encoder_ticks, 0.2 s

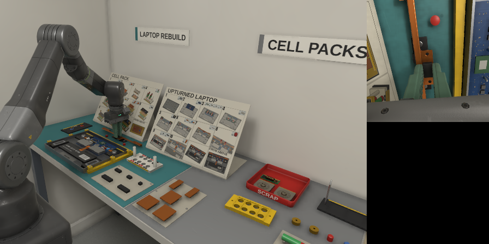R joints -31 57 65 0 59 -59, 621 260 30, 0 0 -100, -100 0 0, 13. Torso joints 445. Base. Camera -94 -727 553, 73 59 -35, 64 -77 3
1697,2691,2783,2050,2718,1375,13,445,0,0,2048

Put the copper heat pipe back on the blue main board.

1696,2676,2783,2050,2733,1376,0,445,0,0,2048
